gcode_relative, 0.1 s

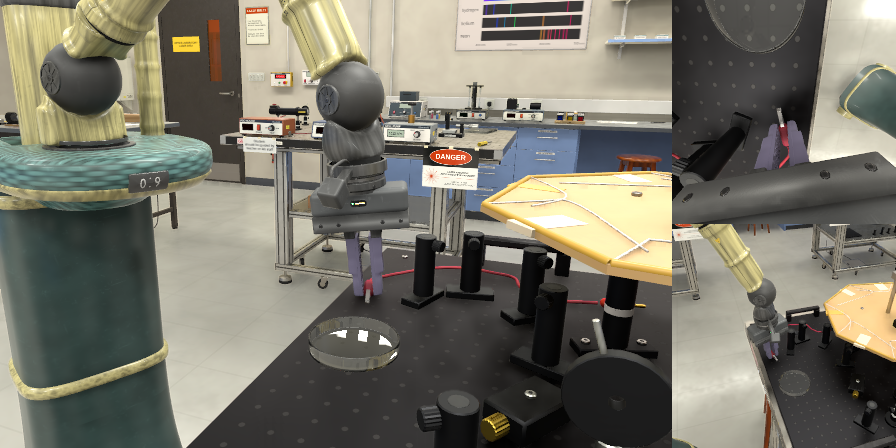R 549 165 15, 8 8 -99, -73 -68 -11, 12. Camera 989 -261 256, -74 62 -26, 65 76 1

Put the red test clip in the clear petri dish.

G91 G1 X0.2 Y-0.1 Z3.6 A0.0 B0.0 C0.0 S9.1
